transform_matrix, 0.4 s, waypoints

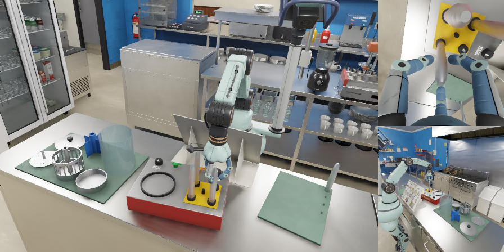R 589 60 222, 0 0 -100, -99 12 0, 32, tips 0 -24 147, 21 12 147, -20 12 147. Base. Camera 1302 254 852, -80 -33 -50, -40 91 3
matrix: -0.115 -0.993 -0.002 0.589 -0.993 0.115 0.001 0.060 -0.001 0.002 -1.000 0.222; gripper: 0.032; thumb: 0.000 -0.024 0.147; index: 0.021 0.012 0.147; middle: -0.020 0.012 0.147
base: 0.000 0.000 0.000

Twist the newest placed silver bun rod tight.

matrix: -0.119 -0.993 -0.001 0.589 -0.993 0.119 0.001 0.060 -0.001 0.002 -1.000 0.222; gripper: 0.016; thumb: 0.000 -0.014 0.147; index: 0.014 0.008 0.147; middle: -0.013 0.007 0.147
